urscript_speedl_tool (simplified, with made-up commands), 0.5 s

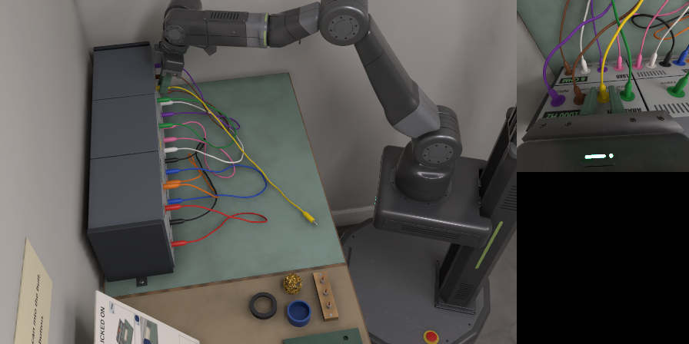R -252 982 1118, -33 94 -6, 16 0 -99, 21. Base. Camera 1130, -1 77 64, 100 1 0

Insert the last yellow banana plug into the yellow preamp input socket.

speedl(in_tool([0.084, 0.059, -0.109, -0.15, 0.00, -0.42]), a=5)
rq_move(205)
set_base([0.000, 0.000, 0.000])
